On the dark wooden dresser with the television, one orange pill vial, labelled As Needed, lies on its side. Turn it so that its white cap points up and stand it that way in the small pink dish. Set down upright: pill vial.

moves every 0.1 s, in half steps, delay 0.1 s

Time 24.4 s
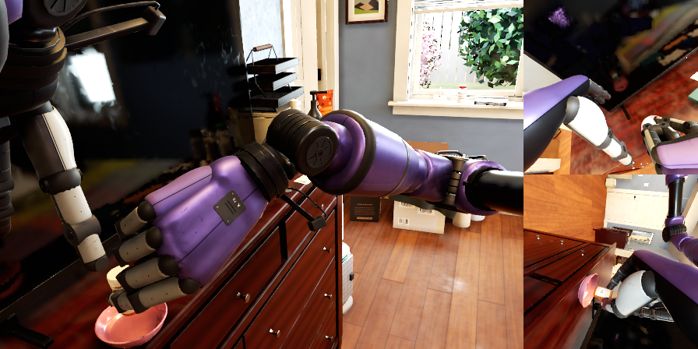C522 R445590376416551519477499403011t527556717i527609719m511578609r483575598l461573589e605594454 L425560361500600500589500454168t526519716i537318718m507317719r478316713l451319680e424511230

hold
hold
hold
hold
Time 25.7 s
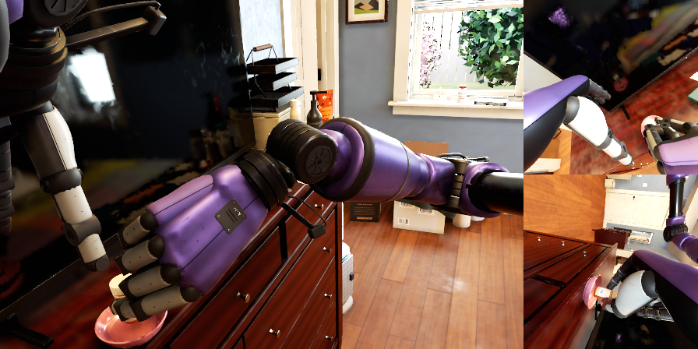C522 R445594376416552518478498403011t527556717i527609719m511578609r483575598l461573589e607596453 L426560361500600500589500454168t526519716i537318718m507317719r478316713l451319680e424511230

R504516498
R504512498
R504508498
R503504499
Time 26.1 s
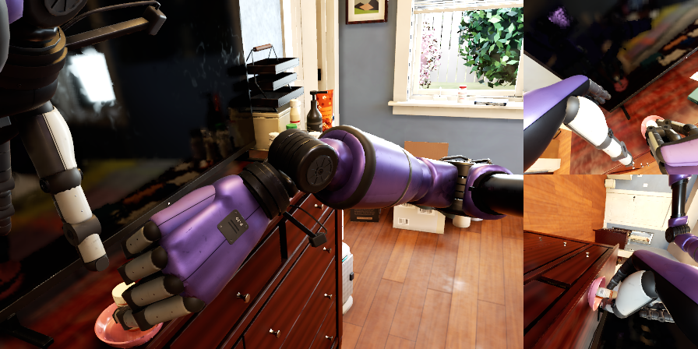C522 R445598376416551518478498403011t526556717i527609719m511578609r483575598l461573589e608597453 L426560361500600500589500454168t526519716i537318718m507317719r478316713l451319680e424511230

hold
R500502500499500497500
hold
R501502498
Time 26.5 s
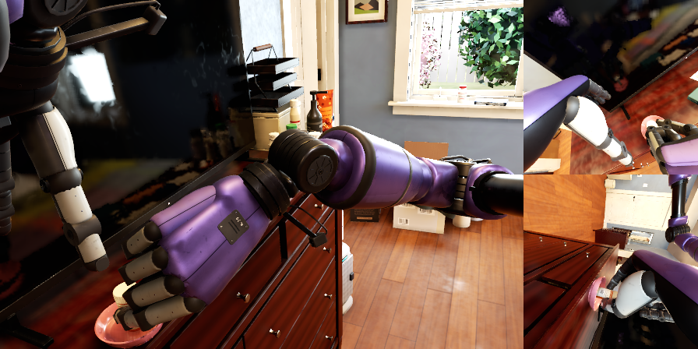C522 R445598376416552518478498403011t526556717i527609719m511578609r483575598l461573589e609597453 L426560361500600500589500454168t526519716i537318718m507317719r478316713l451319680e424511230

Rt502506499i500495499
Rt501502500i500498500
R501500498t500499500i500501500
Rt500498500i500502500
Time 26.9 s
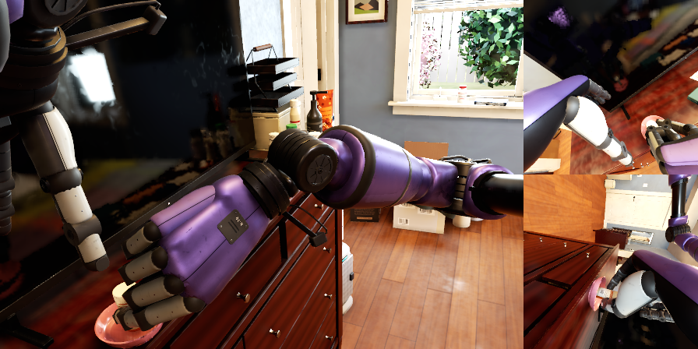C522 R446598376417552518478498403012t525556717i527610719m511578609r483575598l461573589e608597453 L426560361500600500589500454168t526519716i537318718m507317719r478316713l451319680e424511230

R503496499t500497500i500503500
R511490497t500496500i500504500
R520484494t501487500i500512500m500498508r500500505l501497506
R529478492t501485500i499512500r500498506l501498506
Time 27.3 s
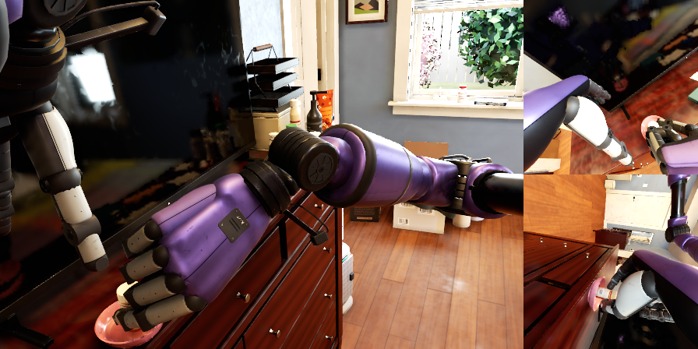C522 R447597376417552518478498403018t525552717i527614719m511578610r483575598l461573589e609597453 L426560361500600500589500454168t526519716i537318718m507317719r478316713l451319680e424511230

R533472492i499510500m500498514r500496512l501497510
R537466492m500500511r499499507l501499506
R541460490m500500505r499501506l500500505
R544450489m500500504r500500504l501500503
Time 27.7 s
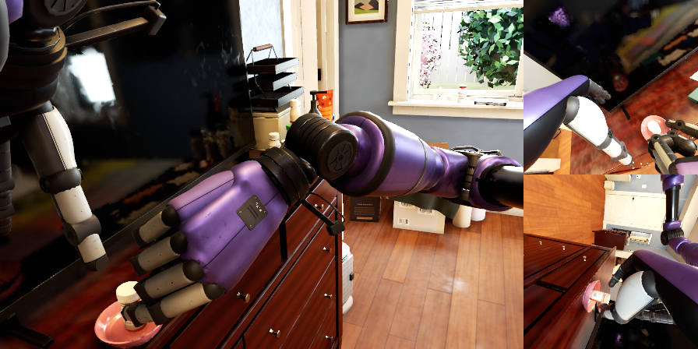C522 R454591374417552518478498403036t526538717i526626719m511576625r483572609l462569599e613593454 L426560361500600500589500454168t526519716i537318718m507317719r478316713l451319680e424511230

R546444490m500500504r500500504l501500503
R544446489r500499503
R540452492m500501503r500499502l501499502
R533458492500500500500r500499502
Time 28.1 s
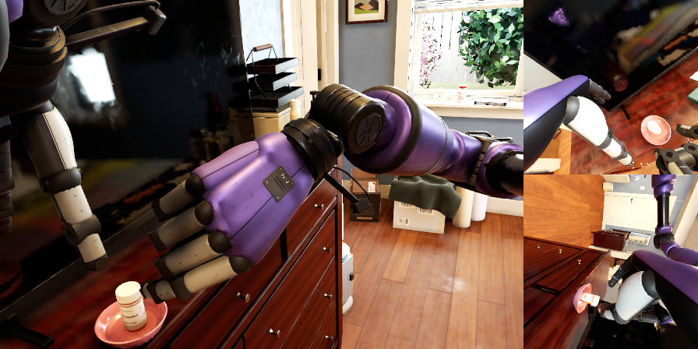C522 R463580372417552518478498403037t526538717i526626719m511576629r482572614l462569602e618585456 L426560361500600500589500454168t526519716i537318718m507317719r478316713l451319680e424511230

R526466495r500499502l501499502
R516480496
hold
hold
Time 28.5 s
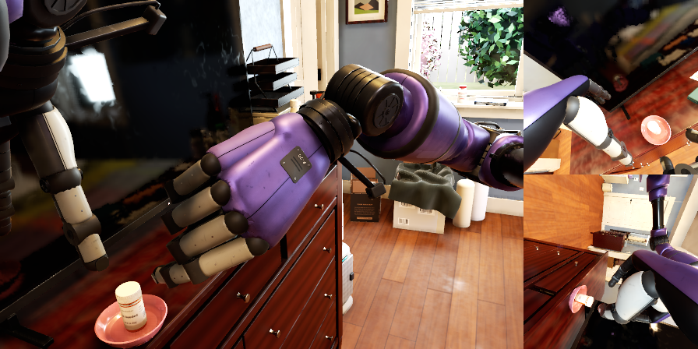C522 R468575371417552518478498403037t526538717i526626719m511576630r483571616l463568604e621581457 L426560361500600500589500454168t526519716i537318718m507317719r478316713l451319680e424511230

hold
hold
hold
hold
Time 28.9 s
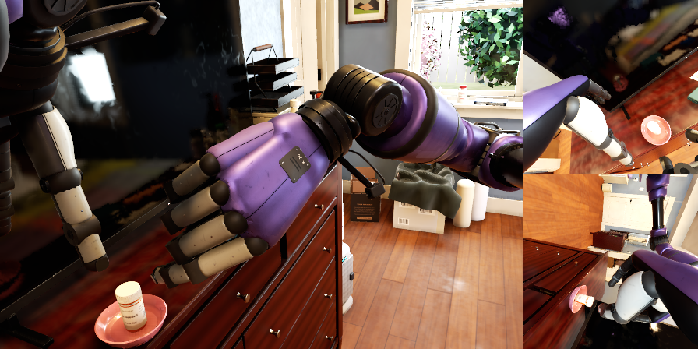C522 R468575371417552518478498403037t526538717i526626719m511576630r483571616l463568605e621581457 L426560361500600500589500454168t526519716i537318718m507317719r478316713l451319680e424511230

hold
hold
hold
hold
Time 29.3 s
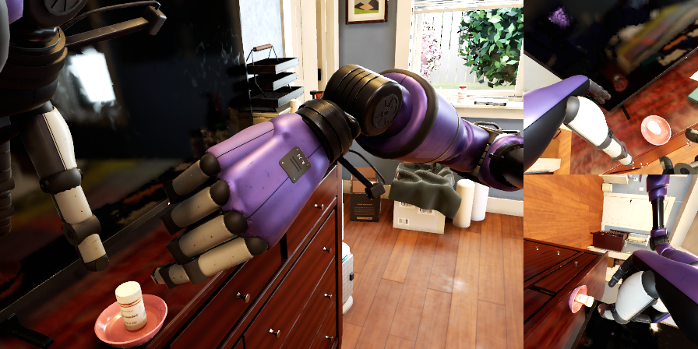C522 R468575371417552518478498403037t526538717i526626719m511576630r483571616l463568605e621581457 L426560361500600500589500454168t526519716i537318718m507317719r478316713l451319680e424511230

hold
hold
hold
hold
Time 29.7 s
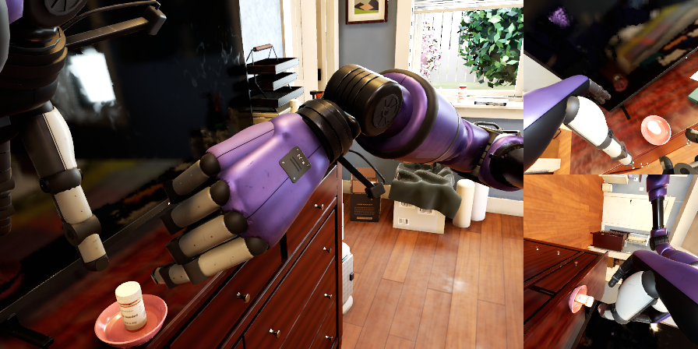C522 R468575371417552518478498403037t526538717i526626719m511576630r483571616l463568605e621581457 L426560361500600500589500454168t526519716i537318718m507317719r478316713l451319680e424511230

done
